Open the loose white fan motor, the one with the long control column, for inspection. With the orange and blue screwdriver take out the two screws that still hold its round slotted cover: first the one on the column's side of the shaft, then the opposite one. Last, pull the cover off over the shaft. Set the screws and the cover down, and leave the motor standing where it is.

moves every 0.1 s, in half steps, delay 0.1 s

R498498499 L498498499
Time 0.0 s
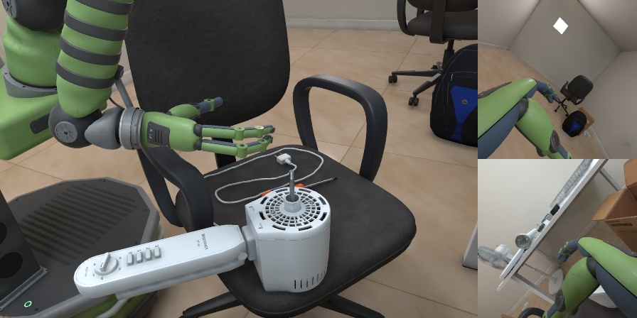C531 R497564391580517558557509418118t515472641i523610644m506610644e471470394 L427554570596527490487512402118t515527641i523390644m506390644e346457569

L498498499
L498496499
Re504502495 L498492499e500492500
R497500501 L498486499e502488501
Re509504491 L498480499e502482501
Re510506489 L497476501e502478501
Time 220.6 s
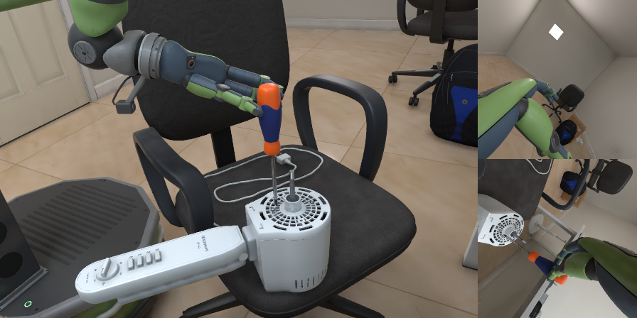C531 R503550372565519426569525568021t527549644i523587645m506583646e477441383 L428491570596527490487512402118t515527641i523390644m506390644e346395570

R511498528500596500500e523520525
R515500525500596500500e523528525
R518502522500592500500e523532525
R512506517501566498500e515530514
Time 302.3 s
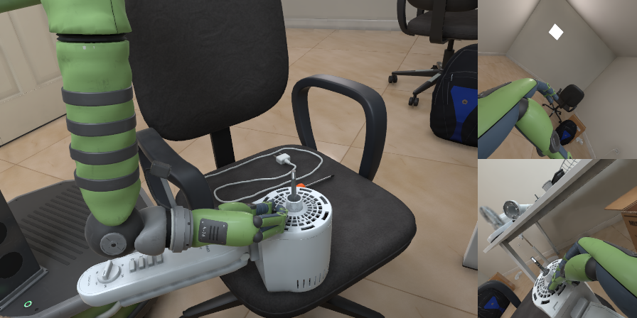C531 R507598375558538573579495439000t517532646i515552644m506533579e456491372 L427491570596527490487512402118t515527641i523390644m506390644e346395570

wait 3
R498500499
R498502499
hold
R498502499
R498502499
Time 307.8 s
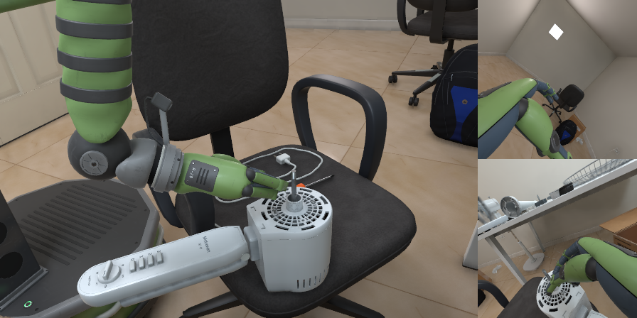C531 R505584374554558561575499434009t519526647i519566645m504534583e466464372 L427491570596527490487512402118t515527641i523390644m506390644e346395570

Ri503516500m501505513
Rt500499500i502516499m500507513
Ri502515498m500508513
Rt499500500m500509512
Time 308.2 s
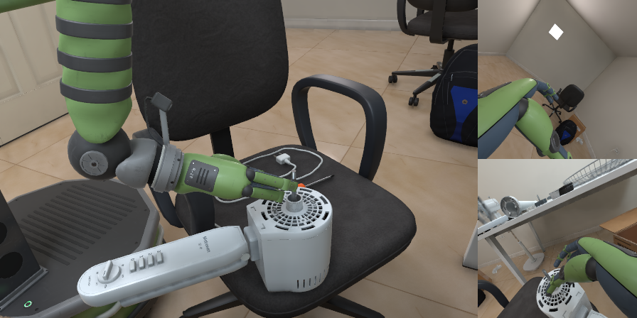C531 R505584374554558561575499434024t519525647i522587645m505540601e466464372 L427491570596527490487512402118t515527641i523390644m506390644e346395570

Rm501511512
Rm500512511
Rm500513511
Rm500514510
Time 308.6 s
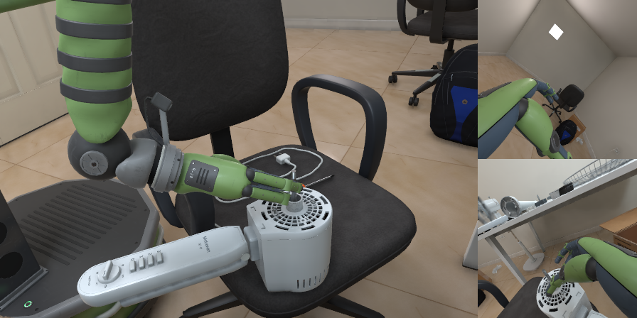C531 R505584374554558561575499434033t518525647i523595644m505552615e466464372 L427491570596527490487512402118t515527641i523390644m506390644e346395570

Rm500515509
Rm501516508
R496488507496502505500m501514507
R493472514488504512500m501511506
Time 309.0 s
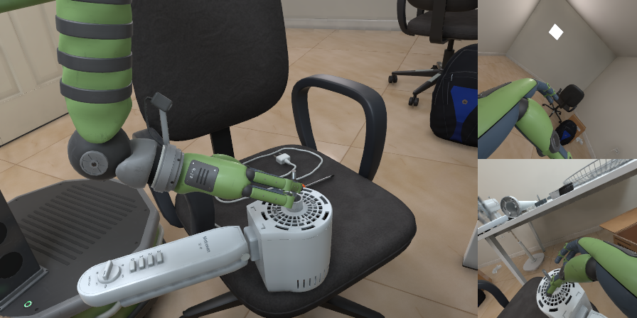C531 R505584374554558561575499434043t518525647i523595644m505571628e466464372 L427491570596527490487512402118t515527641i523390644m506390644e346395570

R487452527481508522500m500508505
R482438536473510527500m500506505
R482432547471512532500m500506505
R483432554467514535500m500505505
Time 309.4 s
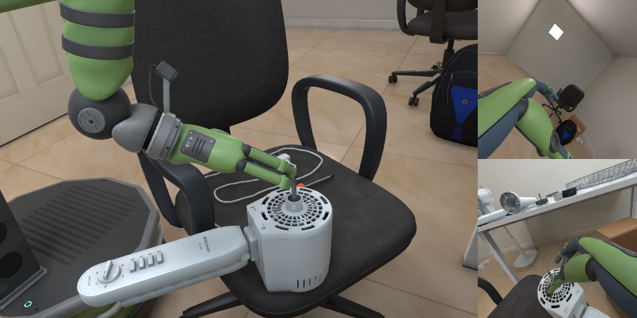C531 R503578378550570551572499431050t518525647i523595644m506584636e471453375 L427491570596527490487512402118t515527641i523390644m506390644e346395570

R486442569467514535500m500506504
R489456586466514537500m500506504
R497480607467512535500m500506504
R505502627470512534500
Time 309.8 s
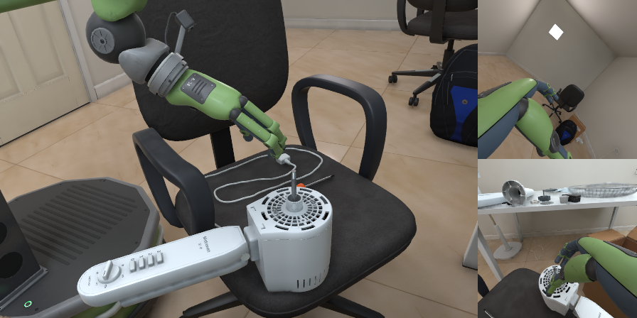C531 R501571386540584536567500426053t518525647i523595644m506591641e479434388 L427491570596527490487512402118t515527641i523390644m506390644e346395570

R509528636473512532500
R513548638476510526500
R513570629481508522500
R513588615486506515500
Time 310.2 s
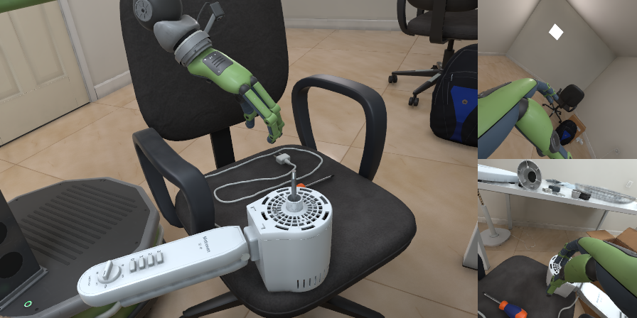C531 R502575408525595518562499422055t518525647i523595644m506595644e491432409 L428491570596527490487512402118t515527641i523390644m506390644e346395570

R512604599490504511500
R511614581
R509612569
R506604556e512608539
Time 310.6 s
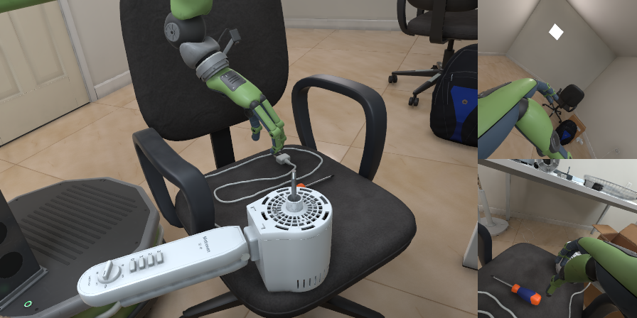C531 R504592423519597513560499420055t518525647i523595644m506595644e499446425 L428491570596527490487512402118t515527641i523390644m506390644e346395570

R505588545e506590529
R505570536e501576525
R504546524e500548518
R502524514e499528511
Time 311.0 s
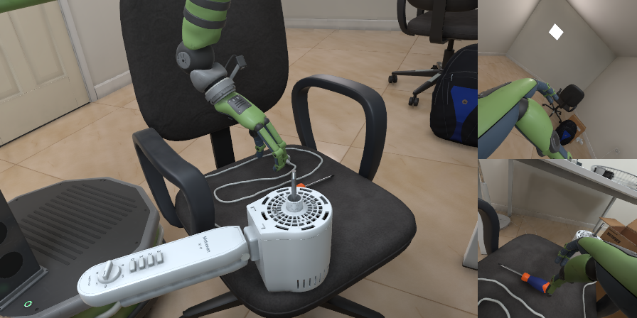C531 R505605430519597513560499420055t518525647i523595644m506595644e500462430 L428491570596527490487512402118t515527641i523390644m506390644e346395570

R500508504e499512502
hold
hold
hold
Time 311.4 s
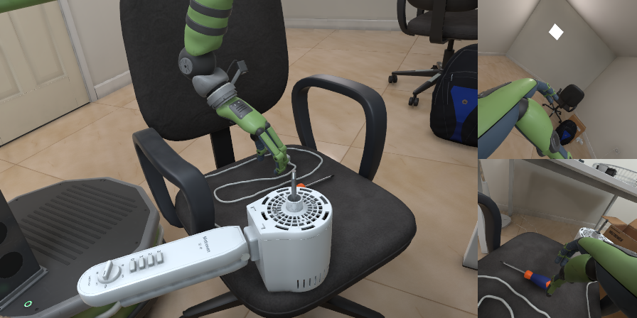C531 R505609432519597513560498420055t518525647i523595644m506595644e500466432 L428492570596527490487512402118t515527641i523390644m506390644e346395570

R498498499
hold
R499514497
R500536496500498500500
R502564492
R503582490500496500500
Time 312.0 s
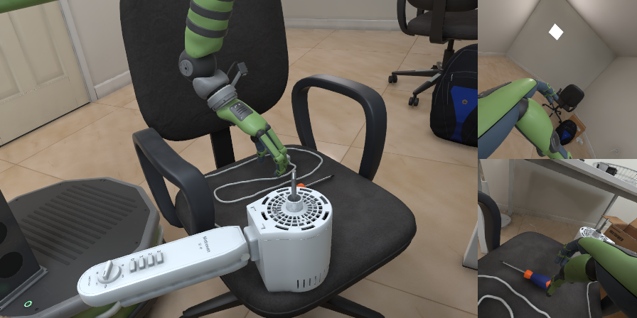C531 R505610431519597513561498420055t518525647i523595644m506595644e500467432 L428491570596527490487512402118t515527641i523390644m506390644e346395570

R502588492
R501584494
R501572498
R500558500
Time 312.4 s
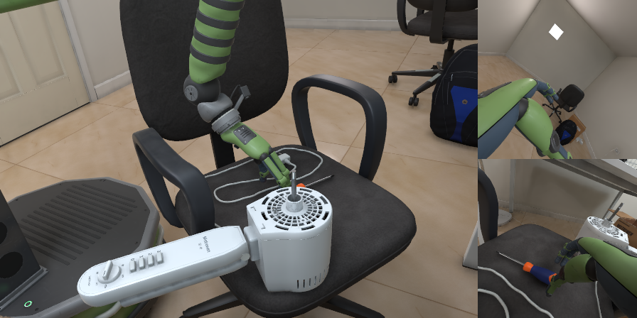C531 R506624430518597513562499421055t518525647i523595644m506595644e498480432 L428491570596527490487512402118t515527641i523390644m506390644e346395570

R498540499
R498522499
hold
hold
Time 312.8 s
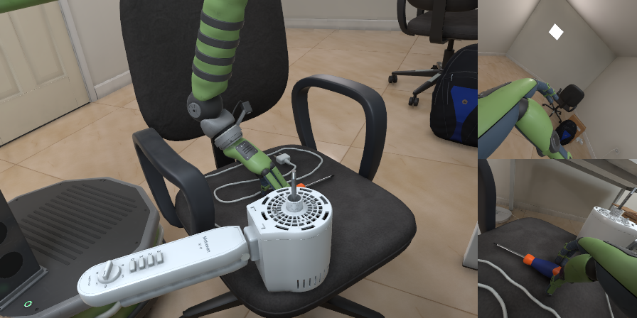C531 R506632430518597513562499422055t518525647i523595644m506595644e496487433 L428491570596527490487512402118t515527641i523390644m506390644e346395570

hold
Rt500504500i500497500m500497500
Rt503531497i500480500m500483500
Rt505541494m500483500
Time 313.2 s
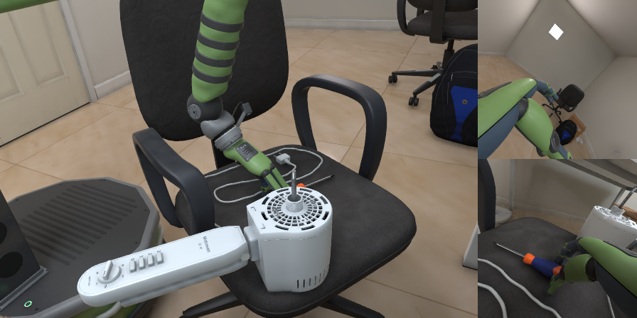C531 R506632430519597513562499421050t518527647i523593644m506593644e496488433 L428491570596527490487512402118t515527641i523390644m506390644e346395570

Rt505535494i500483500m500483500
Rt506539488i500481498m500483498
Rt504541486m500482497
Rt503542485i499479497
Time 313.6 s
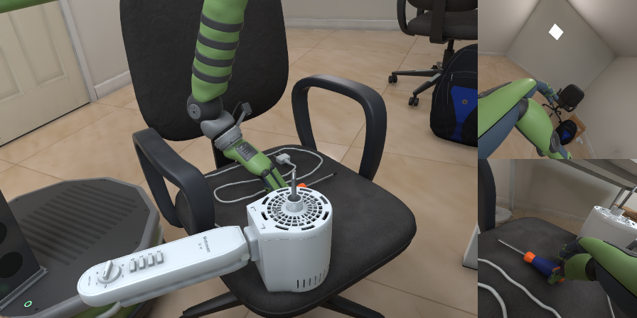C531 R506632430519597513562498421026t522544646i525586645m506584646e496488433 L428491570596527490487512402118t515527641i523390644m506390644e346395570

Rt500541485
Rt499541485
hold
hold
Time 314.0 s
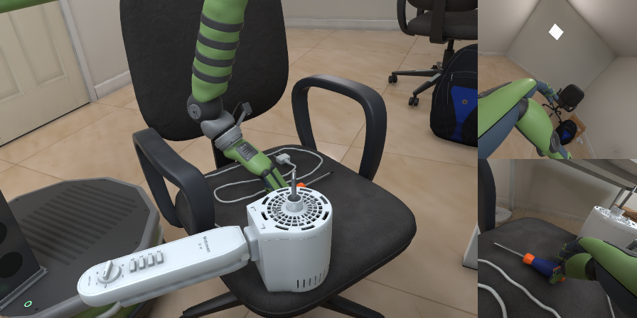C531 R506632430519597513562498421026t519545645i525587645m506586646e496488433 L428491570596527490487512402118t515527641i523390644m506390644e346395570

hold
R497470501
R497438501e514444489
R500400500497498501500
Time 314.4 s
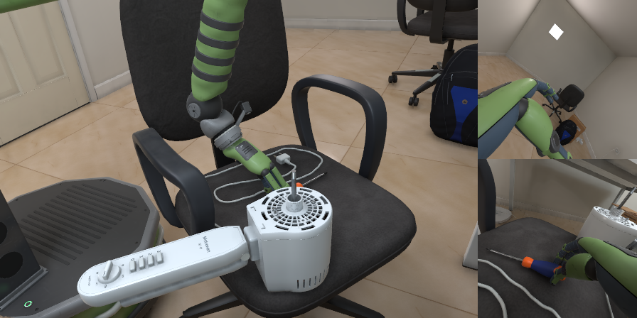C531 R506631430519597513562499421026t516546645i525586645m506587647e496487433 L428492570596527490487512402118t515527641i523390644m506390644e346395570

R501376498496496505500
R504360495488494510500
R506354492482490518500
R508352488472484526500e514338554
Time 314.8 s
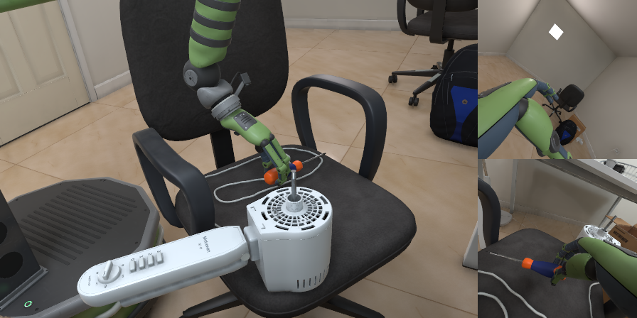C531 R506612429515598510564498423026t515546645i525586645m506587647e500471433 L428491570596527490487512402118t515527641i523390644m506390644e346395570

R509352487465480534500e503332571
R510352485461478539500e491338582
R511352486457478542500e479342592
R511354486457476543500
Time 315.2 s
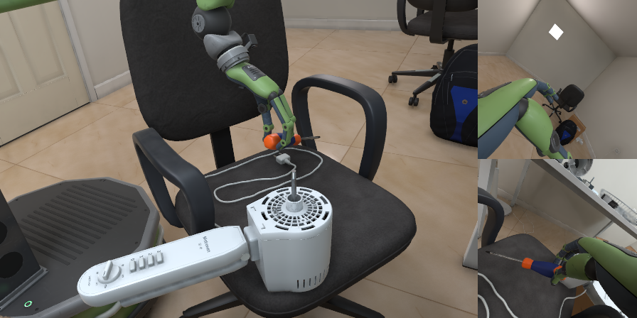C531 R507592427500600495571496429026t515546645i525586645m506587647e501444442 L428492570596527490487512402118t515527641i523390644m506390644e346395570

R511356483455476542500
R508360475455476542500
R506366465451476541500e459404562
R500378449450476538500e465428545
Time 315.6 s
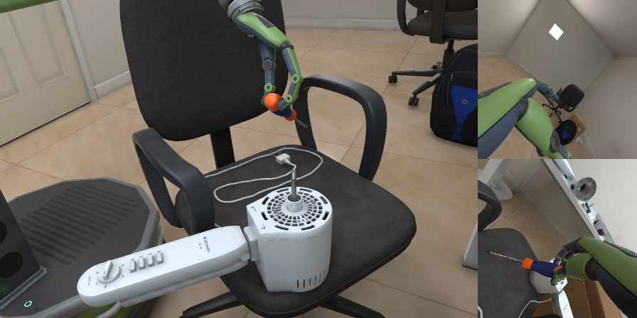C531 R508566421478592466581498442026t515546645i525586645m506587647e496422456 L428491570596527490487512402118t515527641i523390644m506390644e346395570

R495388433447476536500
R490402415446476534500
R487410403445476531500
R483418394444476528500
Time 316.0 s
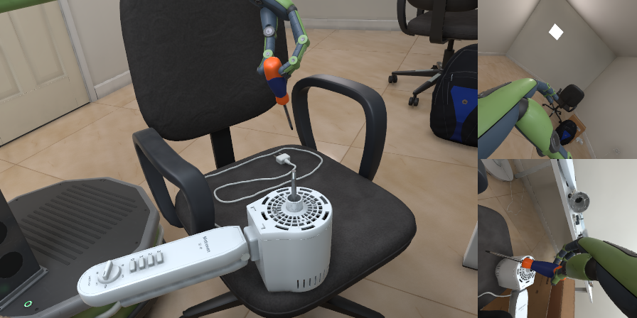C531 R507548409469573439588499453026t515546645i525586645m506587647e491412463 L428491570596527490487512402118t515527641i523390644m506390644e346395570

R482422391443476526500
R480428390443474526500
R479442392446470525500
R479480403452464521500e532582511
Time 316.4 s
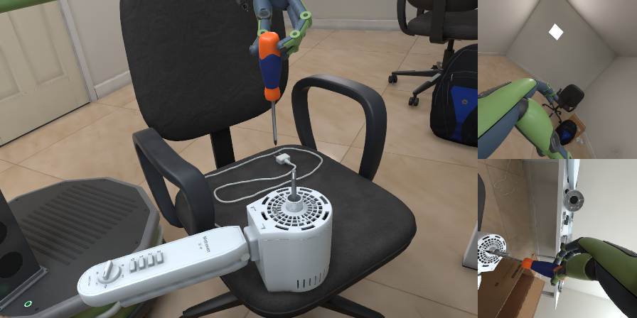C531 R505536393469550419593500464026t515546645i525586645m506587647e491413465 L428491570596527490487512402118t515527641i523390644m506390644e346395570

R479522421461458516500e541616511
R482562447475458510500e542640505
R485582471487462505500e535640506
R487582485496468500500e526622502
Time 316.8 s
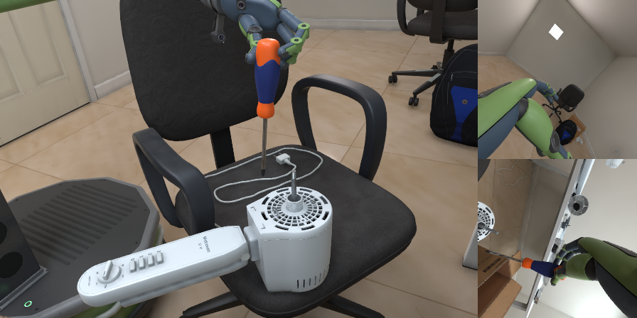C531 R503537378486525404599503486026t515546645i525586645m506587647e496428467 L428492570596527490487512402118t515527641i523390644m506390644e346395570

R490570493500476500500e516598499
R491546496501484498500e510564498
hold
hold
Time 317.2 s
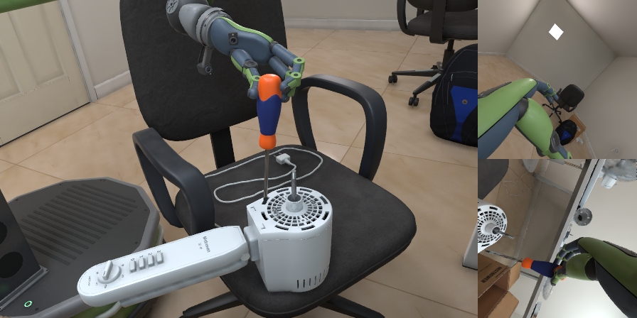C531 R502547376498524403600503499026t515546645i525586645m506587647e500446467 L428491570596527490487512402118t515527641i523390644m506390644e346395570

hold
hold
hold
R498502499507500495500
R497508496512500490500
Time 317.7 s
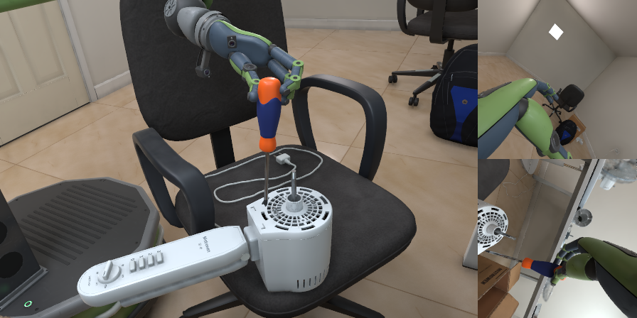C531 R502548376499524403600503500026t515546645i525586645m506587647e500447467 L428491570596527490487512402118t515527641i523390644m506390644e346395570

R495512496516500486500
R495512496513500486500
R495506496510500489500
R496502498
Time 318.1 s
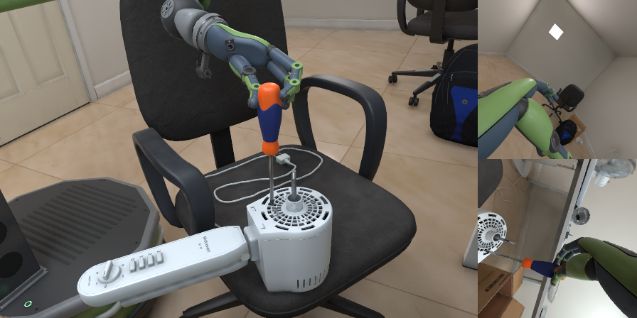C531 R502550376501531405600496500026t515546645i525586645m506587647e500448465 L428491570596527490487512402118t515527641i523390644m506390644e346395570

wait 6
R496498498
hold
hold
R498500499
R499504502499500502500
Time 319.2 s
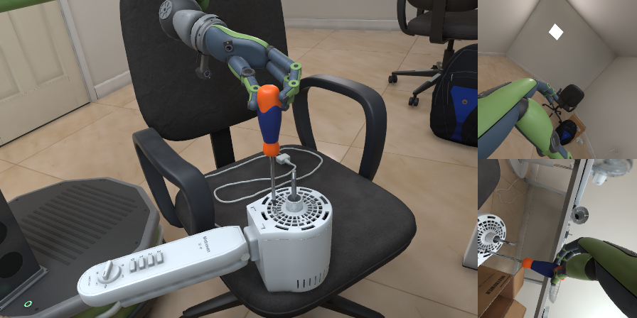C531 R502551376502533406600495500026t515546645i525586645m506587647e501448464 L428491570596527490487512402118t515527641i523390644m506390644e346395570

hold
hold
hold
hold
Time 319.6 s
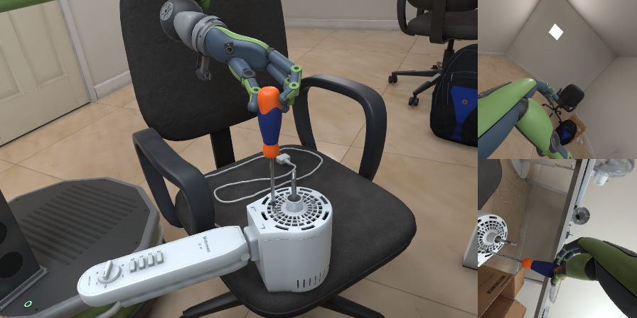C531 R502552376501533405600496500026t515546645i525586645m506587647e501449464 L428491570596527490487512402118t515527641i523390644m506390644e346395570

R498498499
R498500499
R498504499
hold
R498506499
R498504499
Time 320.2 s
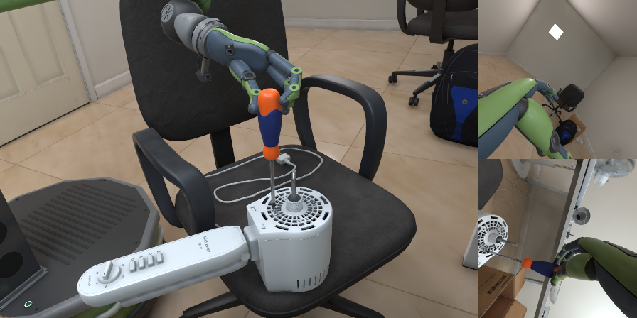C531 R502552376501532405600496500026t515546645i525586645m506587647e501449464 L428491570596527490487512402118t515527641i523390644m506390644e346395570

R498506499
R498498499
hold
hold
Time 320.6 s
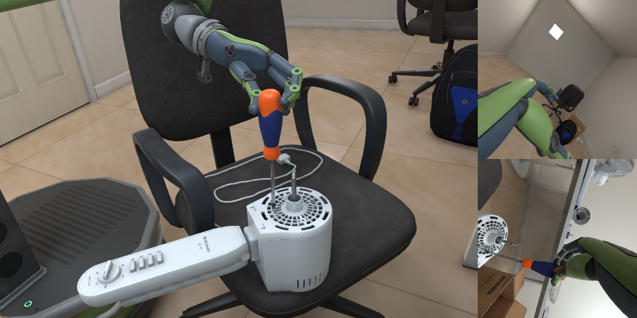C531 R502553376502532405600495500026t515546645i525586645m506587647e501450464 L428491570596527490487512402118t515527641i523390644m506390644e346395570

hold
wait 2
R497494501
R497490501
R497492501499500497500
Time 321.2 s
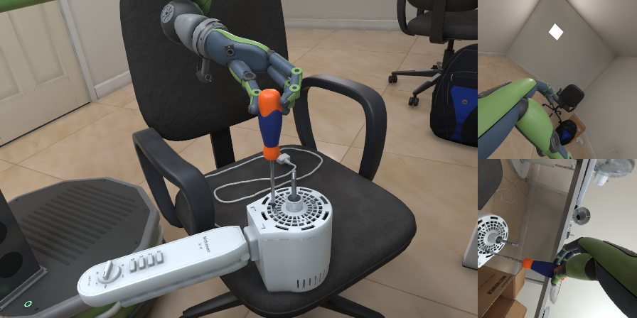C531 R502553376502533405600495500026t515546645i525586645m506587647e501450464 L428491570596527490487512402118t515527641i523390644m506390644e346395570

R497496501
R497502501
R497504501
R497504501
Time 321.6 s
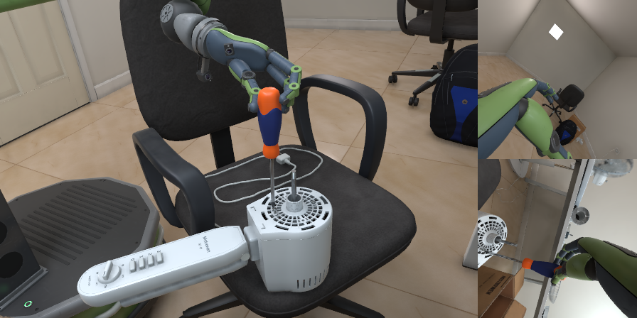C531 R502552376502532405600495500026t515546645i525586645m506587647e501450464 L428491570596527490487512402118t515527641i523390644m506390644e346395570

R497504501
hold
hold
R497498501
R497494501
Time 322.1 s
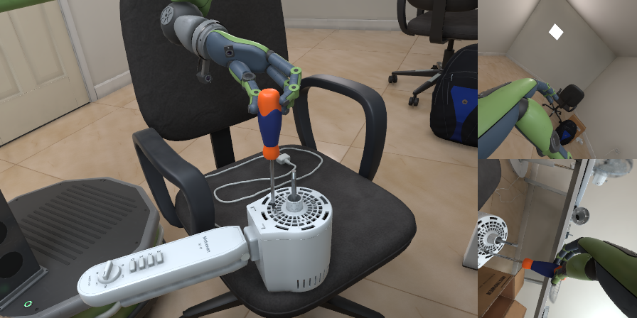C531 R502553376502532405600494500026t515546645i525586645m506587647e501451464 L428491570596527490487512402118t515527641i523390644m506390644e346395570

hold
R499494502501500498500
R499498502
R499502502
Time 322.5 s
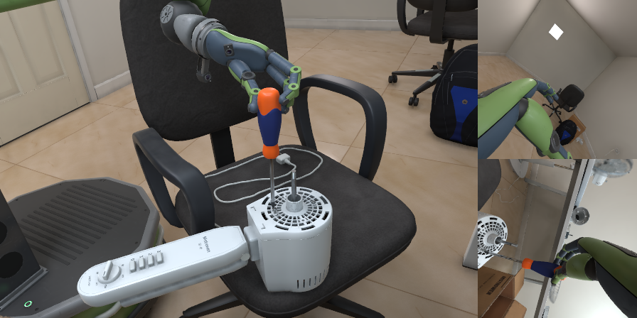C531 R502552377502532405600494500026t515546645i525586645m507587647e501450465 L428491570596527490487512402118t515527641i523390644m506390644e346395570

R497504501
R497504501
hold
hold
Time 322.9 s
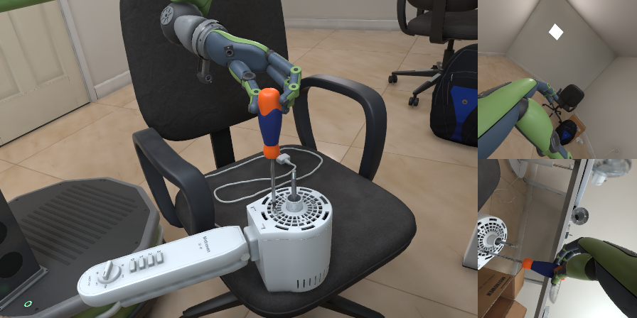C531 R502553377502532405600493500026t515546645i525586645m506587647e501451465 L428491570596527490487512402118t515527641i523390644m506390644e346395570

R497498501
R498494499
R496494498
hold
R497498496
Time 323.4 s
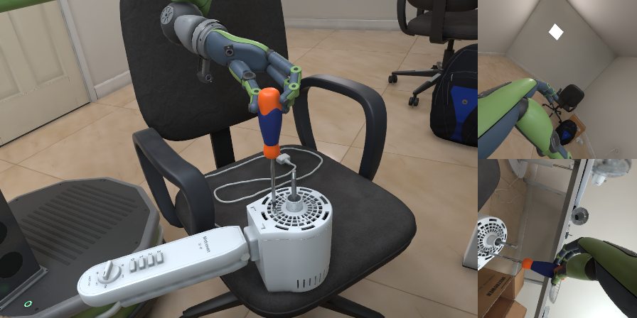C531 R502553377502532405600493500026t515546645i525586645m506587647e500450465 L428492570596527490487512402118t515527641i523390644m506390644e346395570

R496502498
hold
R497504501
hold
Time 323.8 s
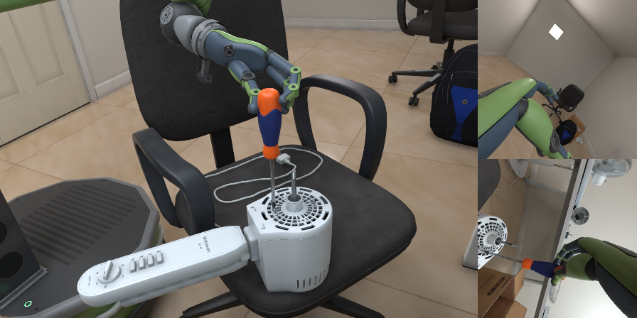C531 R502553377502532405600493500026t515546645i525586645m506587647e501451465 L428491570596527490487512402118t515527641i523390644m506390644e346395570

hold
hold
R496498500
R496494500
R496494498500500500500
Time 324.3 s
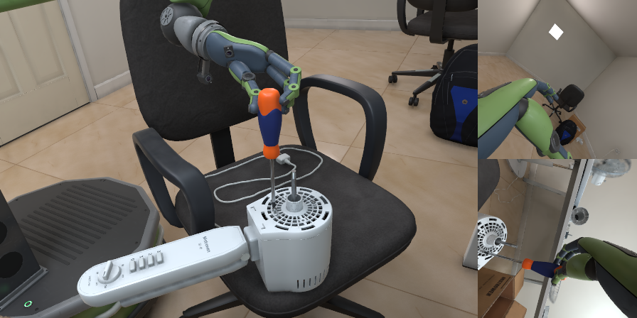C531 R502553377502532405600493500026t514546645i525586645m506587647e501451465 L428491570596527490487512402118t515527641i523390644m506390644e346395570

hold
R499498497
R498502499
R497504501500498500500
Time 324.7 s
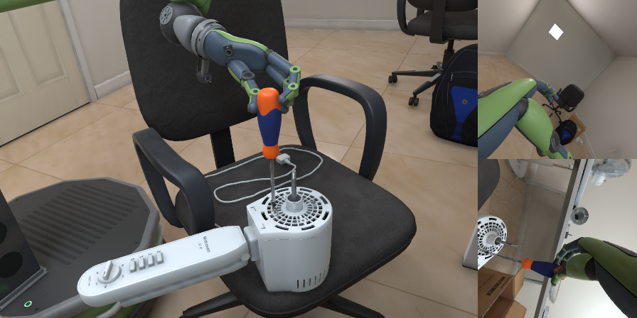C531 R502553377502532405600493500026t515546645i525586645m507587647e500451465 L428491570596527490487512402118t515527641i523390644m506390644e346395570

R496506500500494500500
R494506499500488500500
R492508498500482500500
R490508497502476501500
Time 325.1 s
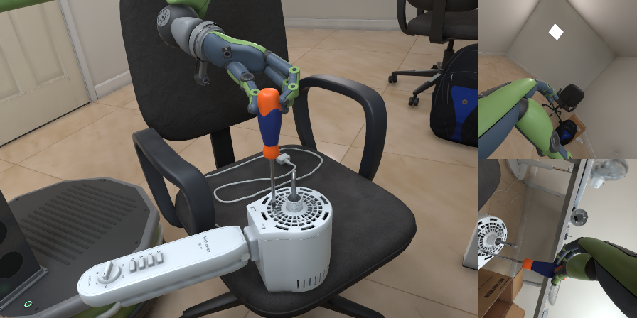C531 R502553377506532405600493504025t514546645i525586645m506587647e501453465 L427491570596527490487512402118t515527641i523390644m506390644e346395570

R489510495502472501500
R487510491501466503500
R486510489501460503500
R486510487501456503500e498574477
